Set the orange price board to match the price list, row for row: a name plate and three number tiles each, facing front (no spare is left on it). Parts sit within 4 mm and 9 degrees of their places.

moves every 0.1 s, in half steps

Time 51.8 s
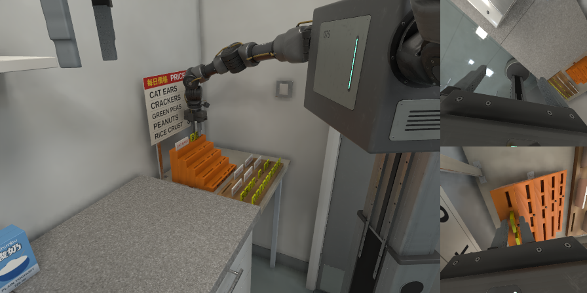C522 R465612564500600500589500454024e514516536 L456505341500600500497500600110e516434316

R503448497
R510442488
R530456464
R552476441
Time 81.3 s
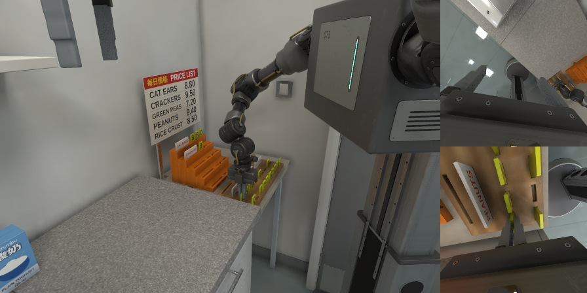C522 R518649475500600500589500455005e524548530 L456505340500600500497500600110e516434316

R500474500
R499454501
R497434503e483460511
R489426518
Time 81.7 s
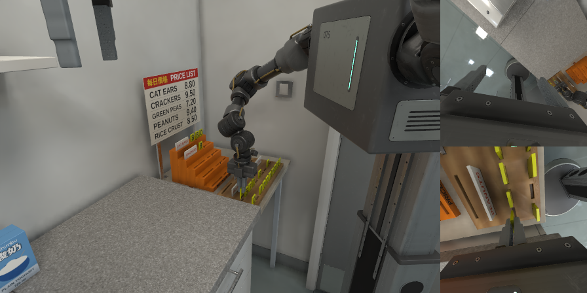C522 R517641476499600500589500455005e523543532 L456505341500600500497500600110e516434316

R478426544
R466432569
R455440584
R452450593
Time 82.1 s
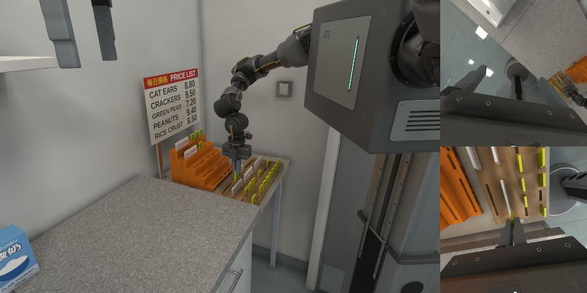C522 R512628486500600500589500455005e527530541 L456505340500600500497500600110e516434316

R451456594
R451460594
R448462594
R448466597
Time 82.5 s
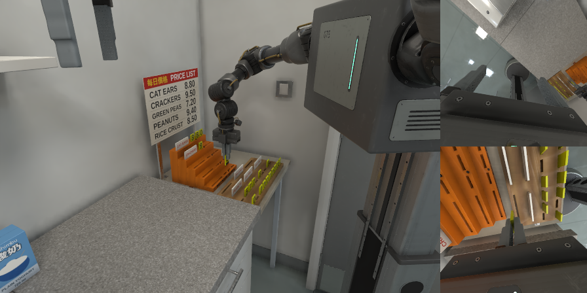C522 R503619505500600500589500455005e536520549 L456505341500600500497500600110e516434316

R448468600
R448472600
R448474600
R446476598
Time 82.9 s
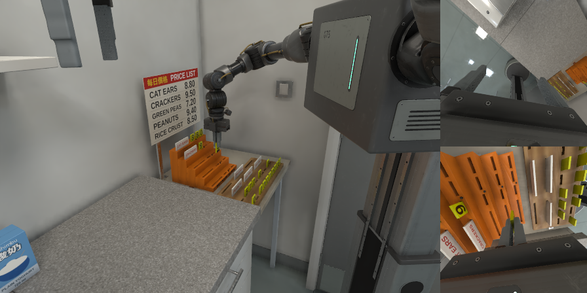C522 R491612528500600499589500455005e540515551 L456505341500600500497500600110e516434316

R446478598e482484495
R446482595
R448486594
R455496584
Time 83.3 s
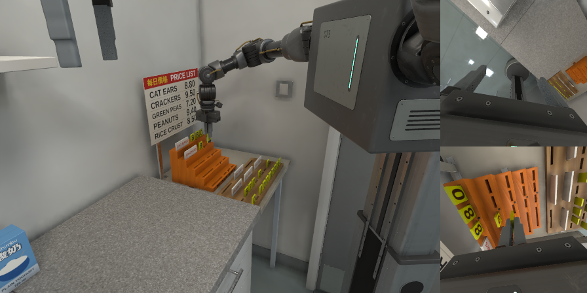C522 R481608548500600499589500455005e536513550 L456505340500600500497500600110e516434316

R464504568
R475518544
R488536519
R497542506
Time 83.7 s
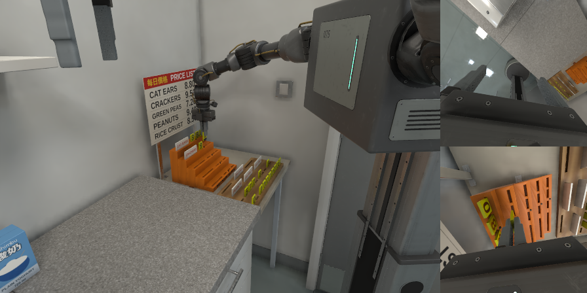C522 R476611559500600500589500455005e529516546 L456505341500600500497500600110e516434316

R503536500
R501522499500502500500
hold
hold
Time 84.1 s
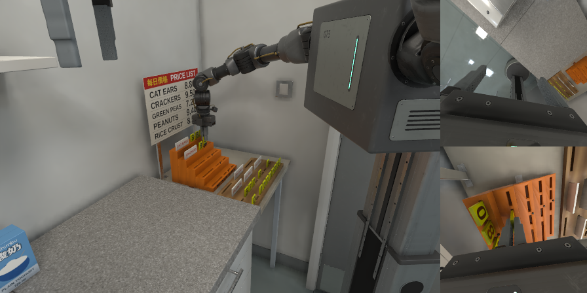C522 R476617559500600500589500454005e528519545 L456505341500600500497500600110e516434316

hold
R500504500
R500510500
R501516499
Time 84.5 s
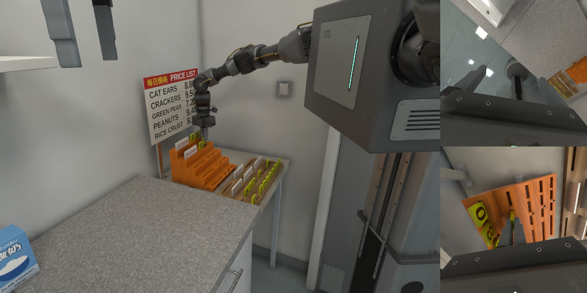C522 R476619559500600500589500454005e527519544 L456505341500600500497500600110e516434316

R501518499
R500516500
R500514500
R500508497
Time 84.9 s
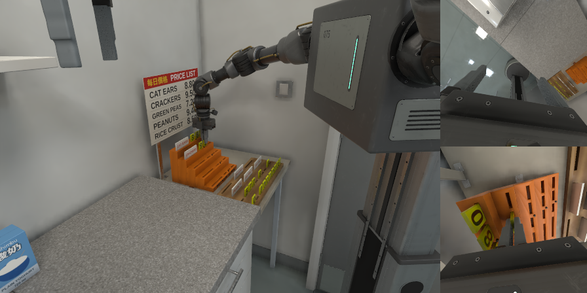C522 R476621559500600500589500454005e526521543 L456505341500600500497500600110e516434316

hold
hold
hold
R501504499500500500519
hold
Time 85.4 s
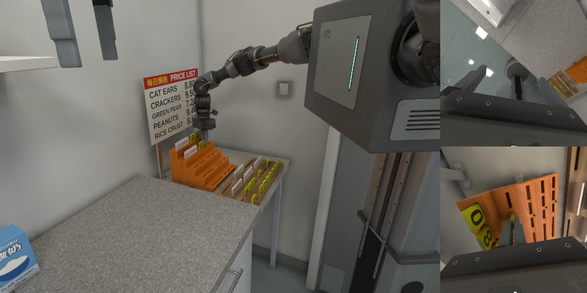C522 R476622559500600500589501454009e527521543 L456505341500600500497500600110e516434316

R500502500
hold
R500488500
R501474499
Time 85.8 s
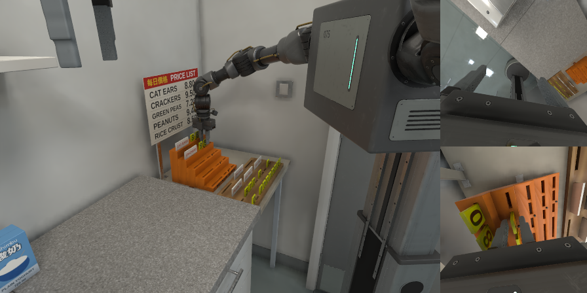C522 R476621559500600500589500454024e527521544 L456505341500600500497500600110e516434316

R501458499
R503450497
R516456485
R536474462
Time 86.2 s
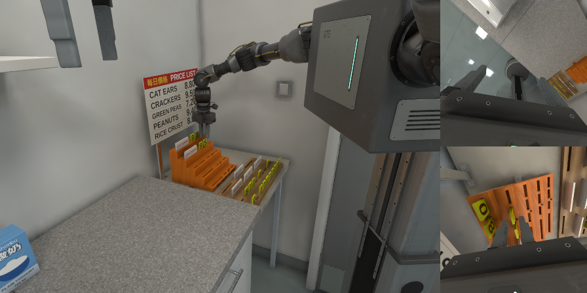C522 R476613558499600500589501454024e531516547 L456505341500600500497500600110e516434316

R556494440
R573508425
R579518417
R580524416
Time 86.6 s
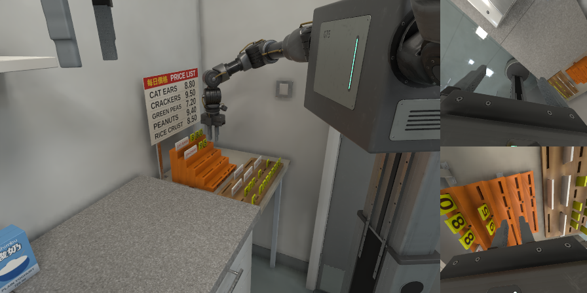C522 R490613543499600501589501454024e542514552 L456505341500600500497500600110e516434316

R582528414
R580530416
R577532418
R577534418
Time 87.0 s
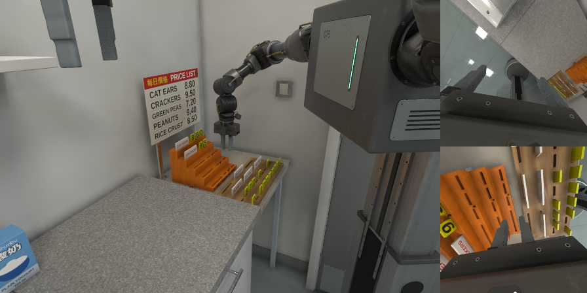C522 R506619526499600501589501454024e548516554 L456505341500600500497500600110e516434316

R577536418
R577538418
R577538418e481530488
R576540420e477542481
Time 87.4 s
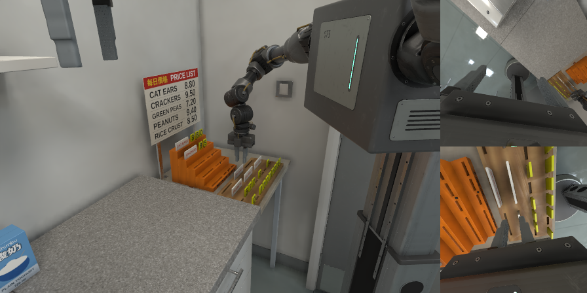C522 R521627509500600500589501454024e546522552 L456505341500600500497500600110e516434316

R574542421e474548478
R571546424e477560472
R559546435e479560471
R549544450
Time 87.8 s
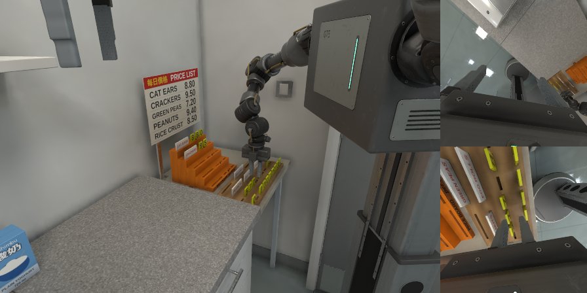C522 R533635495500600500589501454024e541533547 L456505341500600500497500600110e516434316

R531548469
R513554488
R504552496
R500538500
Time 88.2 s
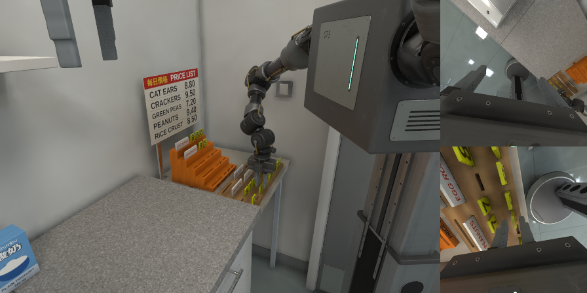C522 R539647489500600500589500454024e540542543 L456505341500600500497500600110e516434316

R499522501
hold
hold
hold
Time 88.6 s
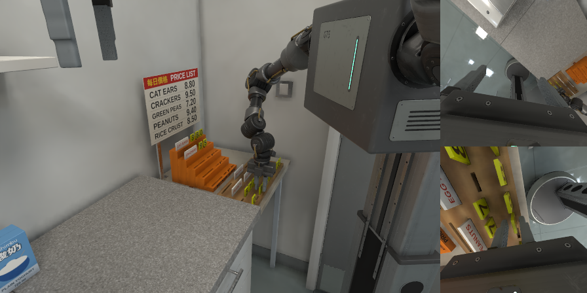C522 R539650489500600500589500454024e541543543 L456505341500600500497500600110e516434316

R499500499500498500476
hold
R500500500500500500500
hold
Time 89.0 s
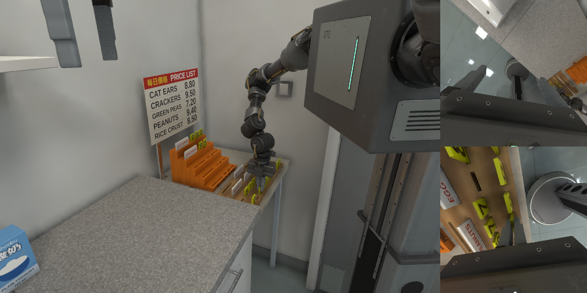C522 R539650489500600500589500454005e541543543 L456505341500600500497500600110e516434316

hold
hold
R500490500
R500474500
R497456503
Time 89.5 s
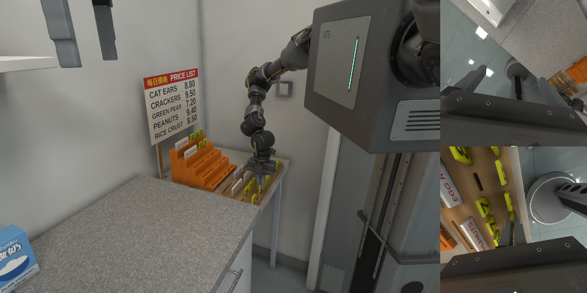C522 R538646489500600500589500454005e541542543 L456505341500600500497500600110e516434316

R493440510
R480430526
R464430547
R449436566
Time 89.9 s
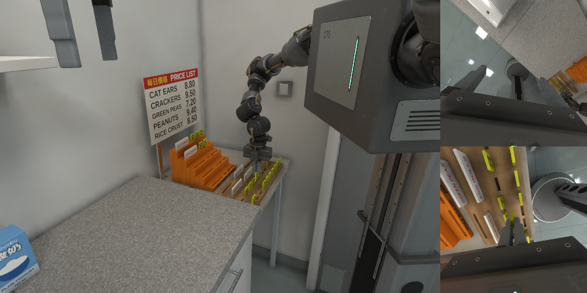C522 R533632496500600500589500454005e542532548 L456505340500600500497500600110e516434316

R442444575
R438450581
R437454582
R437456582
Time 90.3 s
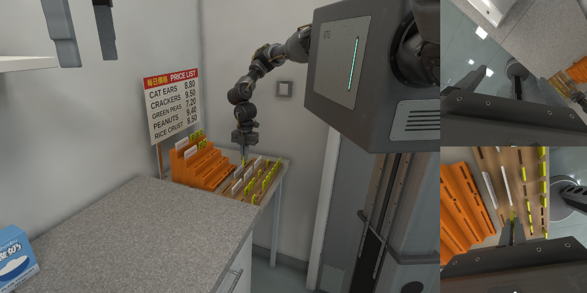C522 R521622513500600500589500454005e549519554 L456505341500600500497500600110e516434316

R435458584
R435462584
R434466582
R434466585
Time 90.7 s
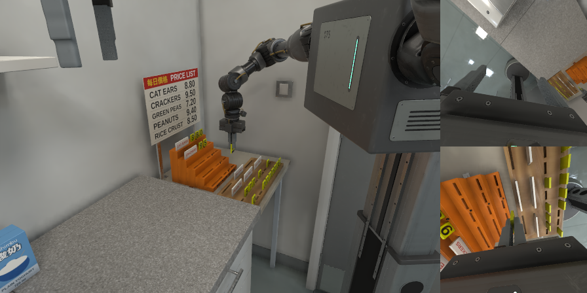C522 R510615528500600500589500454005e553513556 L456505340500600500497500600110e516434316

R435468584
R434470585
R433472583e468492492
R433474583
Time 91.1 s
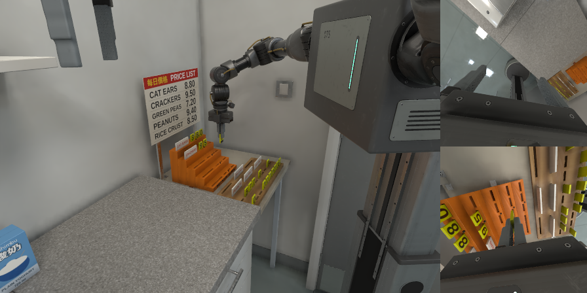C522 R495608548500600500589500454005e550511555 L456505341500600500497500600110e516434316

R430476586
R438486581
R444492573
R457502556
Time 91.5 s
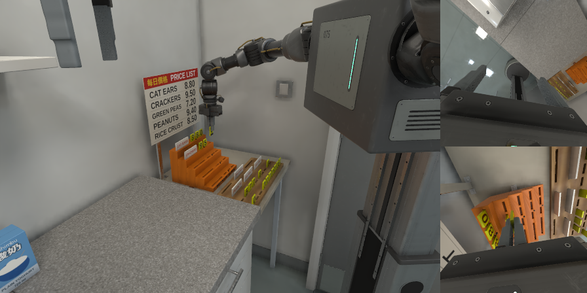C522 R483606564500600499589500454005e539512551 L456505341500600500497500600110e516434316

R471514537
R485532519
R495550507
R501552501
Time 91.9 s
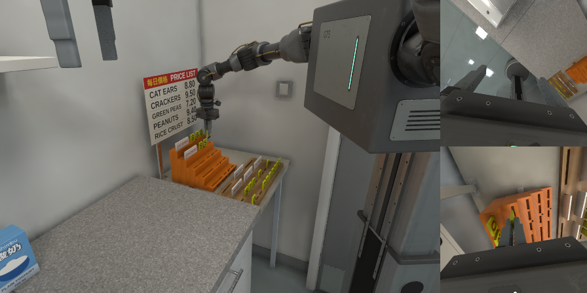C522 R480613568500600500589500454005e532516547 L456505340500600500497500600110e516434316

R500538500
R499522499
hold
hold
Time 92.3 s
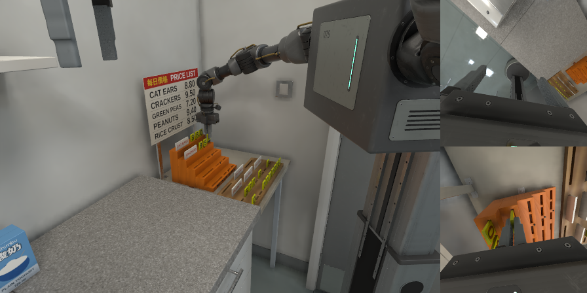C522 R480617568500600500589500454005e530519546 L456505341500600500497500600110e516434316

hold
hold
R501506501
R500512500
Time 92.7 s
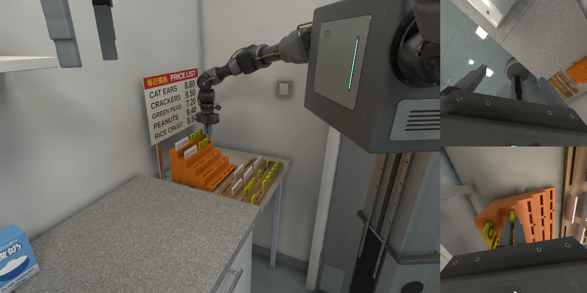C522 R480618568500600500589501454005e530519546 L456505341500600500497500600110e516434316

R501516499
R501516499
R500516500
R499514499
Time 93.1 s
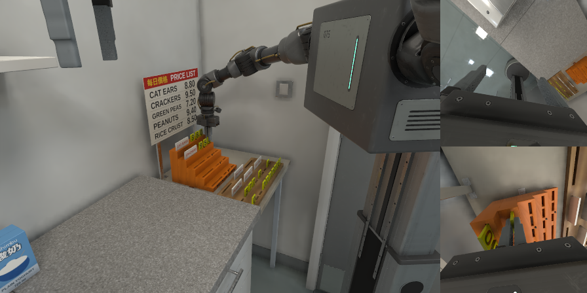C522 R480621568500600500589501454005e529521545 L456505341500600500497500600110e516434316

R500508497
R501502499
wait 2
R501500501500500500519
hold
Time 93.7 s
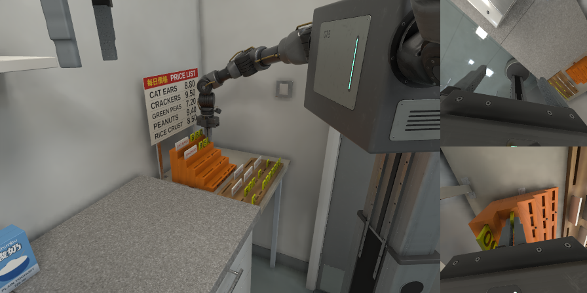C522 R480622568499600500589501454005e529522545 L456505340500600500497500600110e516434316

hold
hold
hold
hold
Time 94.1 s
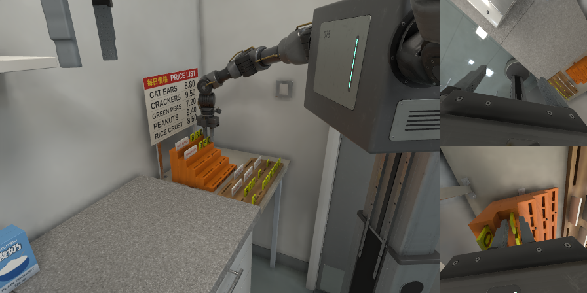C522 R481622568499600500589501454024e529522545 L456505341500600500497500600110e516434316

R499492499
R499476499
R501460499
R503448497
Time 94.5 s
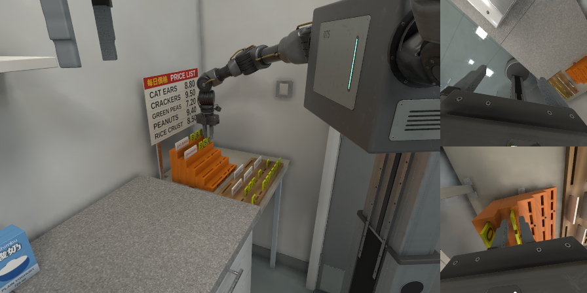C522 R480618568499600500589501454024e530519546 L456505341500600500497500600110e516434316

R516452488
R531470469
R553496451
R568518435
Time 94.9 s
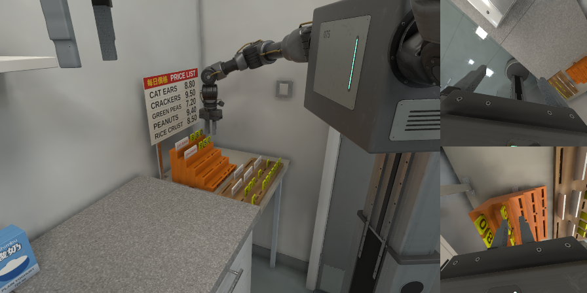C522 R486611562499600501589501454024e540515551 L456505341500600500497500600110e516434316

R575532428
R577540427
R574546430
R570552431
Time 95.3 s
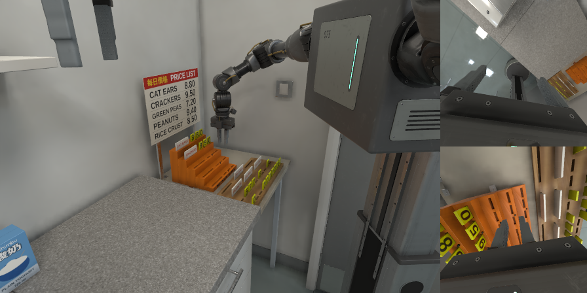C522 R501619547499600501589501454024e550514555 L456505341500600500497500600110e516434316

R567558434
R566564436
R558570444
R547578454
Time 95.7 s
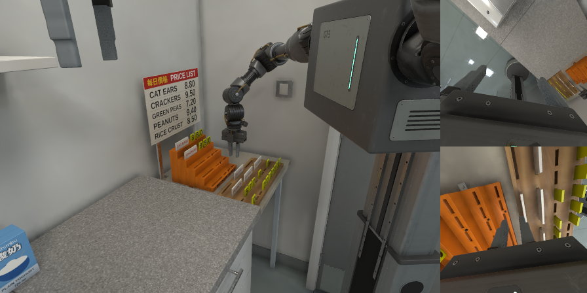C522 R512630535500600501589501454024e552519555 L456505341500600500497500600110e516434316

R530578470
R515572486e474536483
R503558497e478530485
R499538501
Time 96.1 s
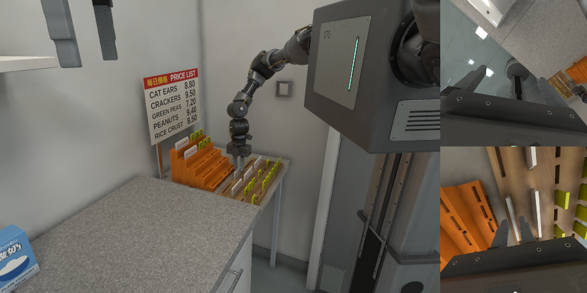C522 R517647530499600500589501454024e548527552 L456505341500600500497500600110e516434316

R501520501
R501506499
R501502499
hold
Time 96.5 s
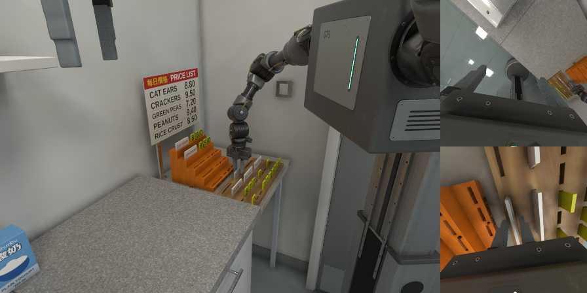C522 R518650530499600500589501454024e547529551 L456505341500600500497500600110e516434316

hold
R500500500500500500476
hold
hold
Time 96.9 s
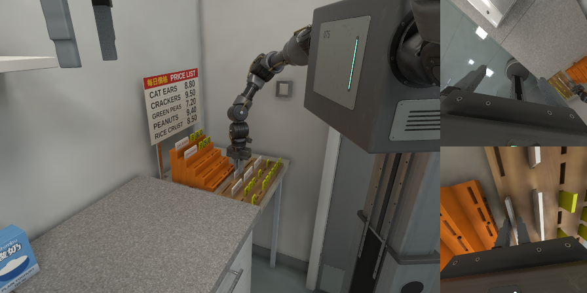C522 R518650530499600500589501454014e547529551 L456505341500600500497500600110e516434316

R500498500
hold
hold
R500492500
R500478500
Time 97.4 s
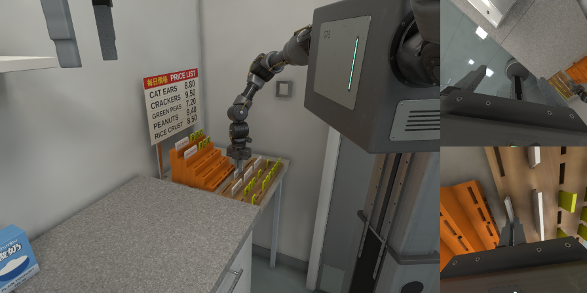C522 R518649530500600500589501454005e547528551 L456505341500600500497500600110e516434316

R497460500
R493444498
R475434496
R452430492
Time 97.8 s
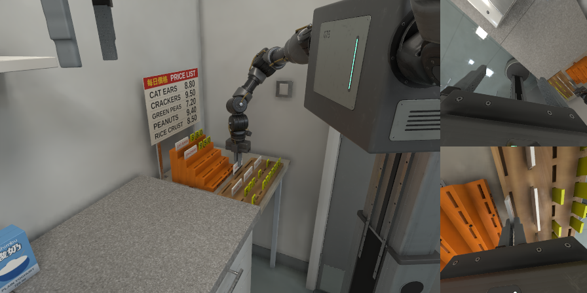C522 R516639530499600500589501454005e550522553 L456505341500600500497500600110e516434316

R430430488
R416436488
R409444486
R407450485
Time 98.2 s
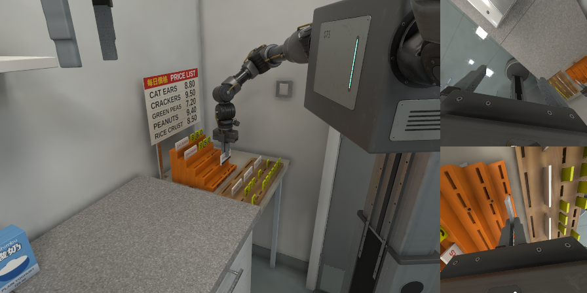C522 R500626528499600500589501454005e543520552 L456505341500600500497500600110e516434316

R404456485
R403462486
R407476485e428500460
R417494486
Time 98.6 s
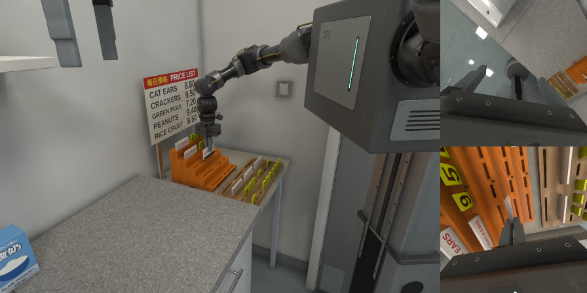C522 R480618526500600500589500454005e530520546 L456505341500600500497500600110e516434316

R437516490
R463536496
R485540498
R497532500
